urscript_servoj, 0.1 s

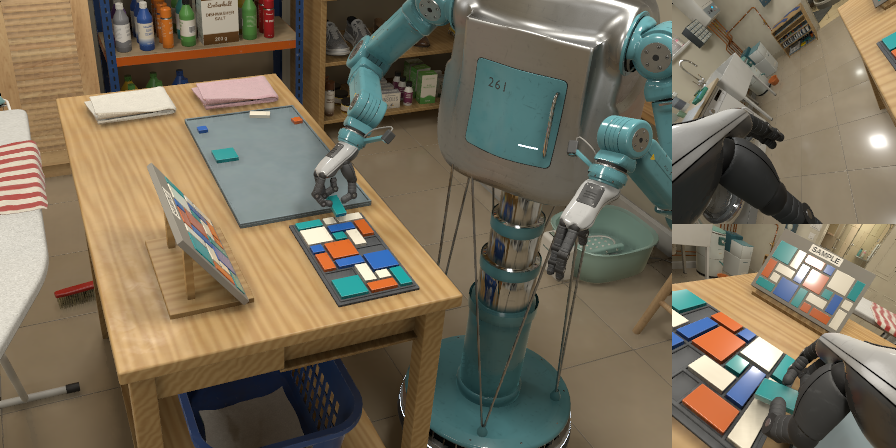R joints -16 46 -15 132 6 -64 75, 353 -271 892, 13 27 -95, 91 -42 1, 11, tips 18 29 107, 18 64 108, 7 45 63. L joints 5 28 -5 144 20 -104 26, 361 252 1006, -3 0 -100, -100 0 3, 96, tips 15 12 123, 21 -106 124, 4 -106 125. Torso joints 391. Base. Camera 1524 619 1782, -67 -51 -54, -62 78 3
servoj([-0.2809, 0.8104, -0.2645, 2.3061, 0.1006, -1.1096, 1.3144]) # right
rq_move(226) # right
set_thumb([0.018, 0.029, 0.107]) # right
set_index([0.018, 0.064, 0.108]) # right
set_middle([0.007, 0.045, 0.063]) # right
servoj([0.0901, 0.4867, -0.0882, 2.5133, 0.3542, -1.8135, 0.4549]) # left
rq_move(0) # left
set_thumb([0.015, 0.012, 0.123]) # left
set_index([0.021, -0.106, 0.124]) # left
set_middle([0.004, -0.106, 0.125]) # left
set_torso([0.391])
set_base([0.000, 0.000, 0.0000])

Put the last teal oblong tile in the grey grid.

servoj([-0.1399, 0.8819, -0.3847, 2.2391, 0.2781, -0.9795, 1.1265]) # right
rq_move(255) # right
set_thumb([0.017, 0.034, 0.104]) # right
set_index([0.018, 0.056, 0.104]) # right
servoj([0.0896, 0.4867, -0.0874, 2.5127, 0.3553, -1.8128, 0.4546]) # left
set_base([0.000, 0.000, -0.0002])
